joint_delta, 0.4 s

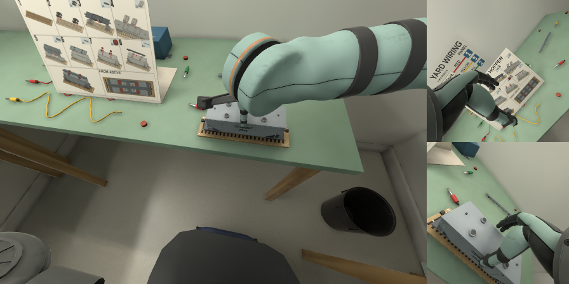R joints 115 41 -77 118 102 -115 140, 492 5 897, 1 -3 -100, 100 -1 2, 69, tips 13 -1 104, 18 81 105, 3 81 106. L joints 54 107 11 93 145 -120 56, 455 434 1147, 0 -1 -100, -100 10 0, 72, tips 13 3 104, 17 -82 105, 3 -82 105. Torso joints 118. Base. Camera 228 18 1200, 47 14 -87, 18 -98 -6

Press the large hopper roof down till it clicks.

R490506518456489514439507t500496500i500504500m500502500 L500500499500500501499501t500501500i500500500m500500500 B500500500
